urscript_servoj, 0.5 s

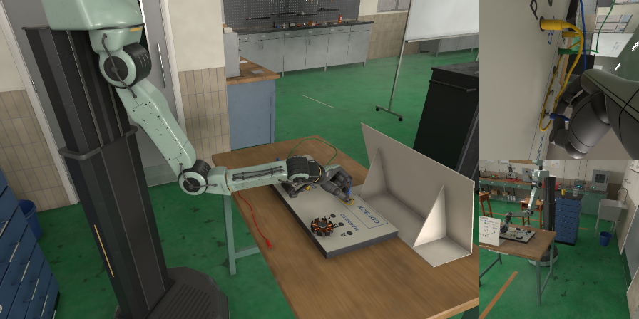R joints -18 18 86 36 -52 -106, 711 300 58, 80 9 -60, -11 99 0, 0, tips 22 43 129, 27 66 132, 8 54 75, -14 52 67. Torso joints 680. Base. Camera 758 -650 700, -40 78 -48, 90 43 -5
servoj([-0.3215, 0.3073, 1.4980, 0.6209, -0.9045, -1.8474])
rq_move(255)
set_thumb([0.022, 0.043, 0.129])
set_index([0.027, 0.066, 0.132])
set_middle([0.008, 0.054, 0.075])
set_ring([-0.014, 0.052, 0.067])
set_torso([0.680])
set_base([0.000, 0.000, 0.0000])

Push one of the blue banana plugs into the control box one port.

servoj([-0.3206, 0.2984, 1.5009, 0.6228, -0.9024, -1.8518])
rq_move(254)
set_thumb([0.025, 0.063, 0.118])
set_index([0.029, 0.045, 0.119])
set_ring([-0.014, 0.052, 0.066])
set_base([0.000, 0.000, -0.0001])
